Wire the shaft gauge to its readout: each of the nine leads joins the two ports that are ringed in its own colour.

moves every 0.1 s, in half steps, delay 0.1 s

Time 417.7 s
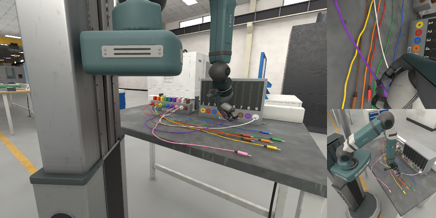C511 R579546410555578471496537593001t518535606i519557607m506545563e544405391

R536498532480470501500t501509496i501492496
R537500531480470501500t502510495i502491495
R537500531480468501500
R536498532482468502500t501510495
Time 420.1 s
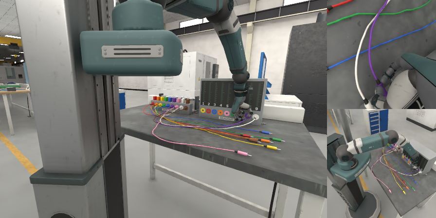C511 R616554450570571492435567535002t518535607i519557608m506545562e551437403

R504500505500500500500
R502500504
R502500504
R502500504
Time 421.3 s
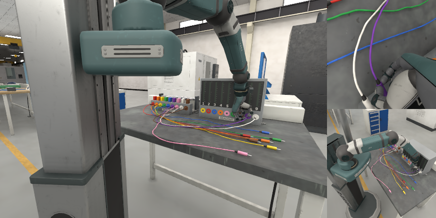C511 R617553451570571492435567535001t518535607i519557608m506544564e551438404

R503498502t501518489i503484490
R505498506t502520487i504482488
R507498507t502522485i504480486
R507498507t503524483i505478483
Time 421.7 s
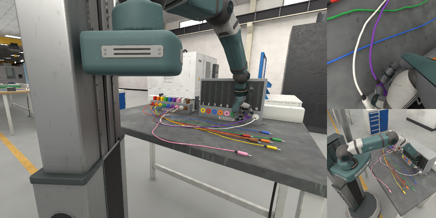C511 R617553452569571492435567535001t518535607i519557608m506545563e551439404

R509498508t503525482
R505500506t503525482
R504498505
R504496505
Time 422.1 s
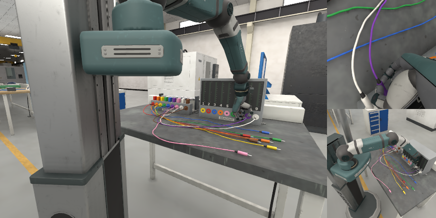C511 R618554452569572492435567535000t519536606i519557608m506545563e551440404

hold
hold
R507496507
R509496511t502523483i506477482
R510496514
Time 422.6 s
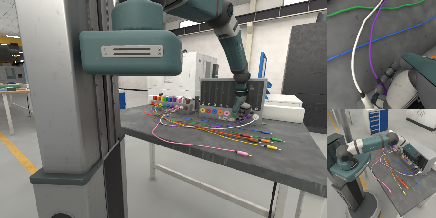C511 R618554453569572492435567535000t519537606i519557608m506545563e551441404

R511494515
R513494516
R515492517
R512490514
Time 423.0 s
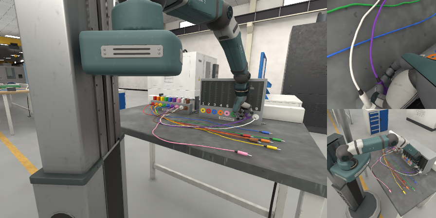C511 R619554454569572492435567535000t521537605i518557608m506545563e551443404

R512488514
R514492512
R515494513
R512496514
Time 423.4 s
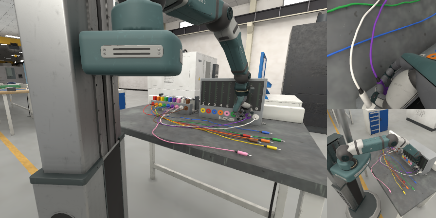C511 R620554454569572492434567535000t521537605i518557608m506545563e551444404

R511498515
R509496516
R506494516t500518489i504482488
R503496509t500506497i502493497
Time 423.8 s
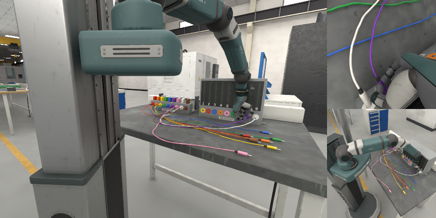C511 R620554454569572492434567535000t521537605i519557608m506545563e551444404

R499498504t500499500i500501500
R500498500t499497500i499503500
R500500497t499496500i499505500
Rt497492501i498509499m500499505
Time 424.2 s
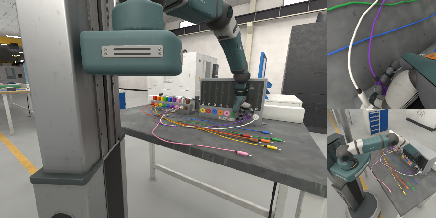C511 R620553455570571492435567535003t521534605i518559608m506545563e551442404

Rt496491502i499507499m500498507
R498500499t497496501i499504500m500498507
R500500497t499500500m500500506
Rt500502500m500500504
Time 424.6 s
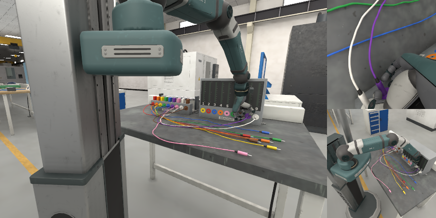C511 R619554454570571492435567535013t518527607i517566607m506543570e551442404

R500498500i500499500m500500503
hold
Rm500500501
R491492499
R478480497500498500500
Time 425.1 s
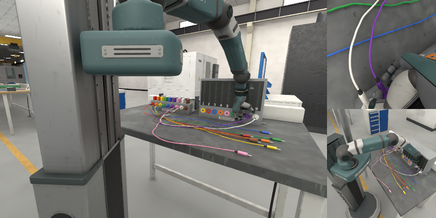C511 R619553454570571492435567535011t518528607i517566608m506543574e551442404

R465468488t499500500
R458462473500498500500
R455464459502504501500
R456468448506514499500
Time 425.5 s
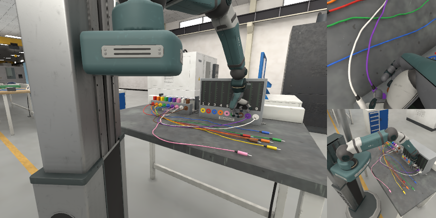C511 R612547451570571493435567535011t517528607i517566608m506543574e549430404

R464478446508524499500
R478492455511530498500
R486500464513534499500
R491504467513534499500
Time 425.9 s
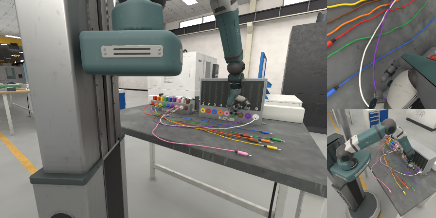C511 R605542440569571487442566549011t517528607i517566608m506543574e546416399

R493504468514532498500
R491504467516532499500
R491504467516534499500
R491504467516534499500
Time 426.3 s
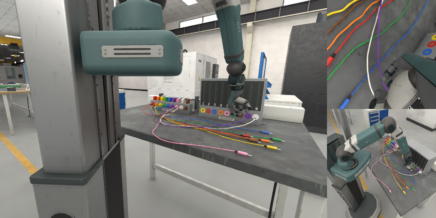C511 R603543433565572477458560569011t517528607i517566608m506543574e546413396

R491504467516532499500
R493504468516532499500
R493504468517532500500
R491506467518532498500
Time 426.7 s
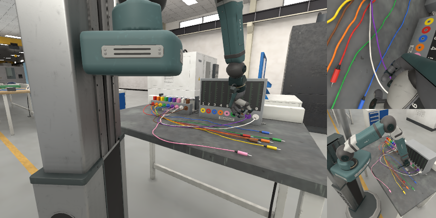C511 R601544425559575470478550584011t517528607i517566608m506543574e547410393

R491506467518532498500
R491504467517532500500
R491504467519532501500
R492504465520532499500
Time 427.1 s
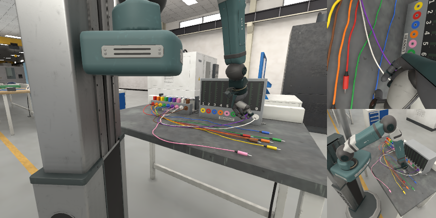C511 R598546418552579467501538593011t517528607i517566608m506543574e549409390

R492504465520530499500
R491504467519530501500
R491506467519530501500
R492508465520530499500
